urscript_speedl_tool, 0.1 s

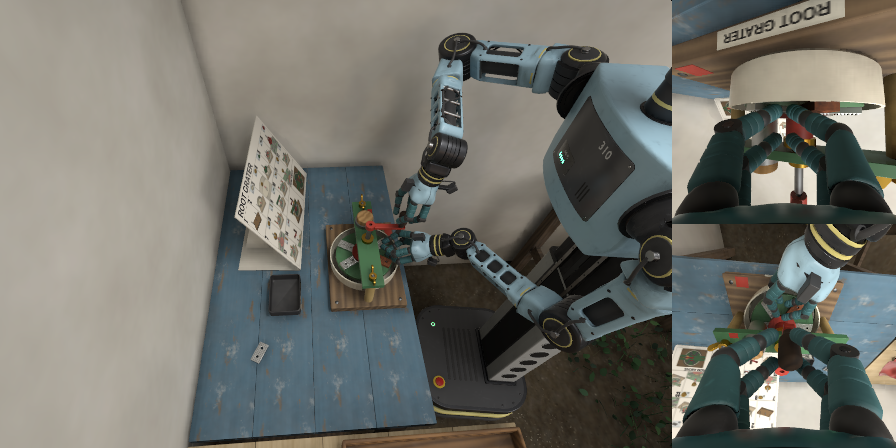R 197 741 603, -26 96 -5, 15 -1 -99, 11, tips 18 -13 131, 19 14 131, -19 17 132, -19 -13 131. L 172 893 600, -84 47 25, -28 0 -96, 3, tips 18 10 131, 19 -9 131, -19 -10 131, -19 10 131. Base. Camera 959, 2 79 61, 100 -2 0

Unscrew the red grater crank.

speedl(in_tool([-0.111, -0.149, 0.029, -0.02, -0.01, 0.01]), a=5) # right
rq_move(232) # right
set_thumb([0.000, 0.000, 0.000]) # right
set_index([0.000, 0.000, 0.000]) # right
set_middle([0.000, 0.000, 0.000]) # right
set_ring([0.000, 0.000, 0.000]) # right
speedl(in_tool([0.000, 0.000, 0.000, 0.00, 0.00, 0.00]), a=5) # left
rq_move(244) # left
set_thumb([0.000, 0.000, 0.000]) # left
set_index([0.000, 0.000, 0.000]) # left
set_middle([0.000, 0.000, 0.000]) # left
set_ring([0.000, 0.000, 0.000]) # left
set_base([0.000, 0.000, 0.00])
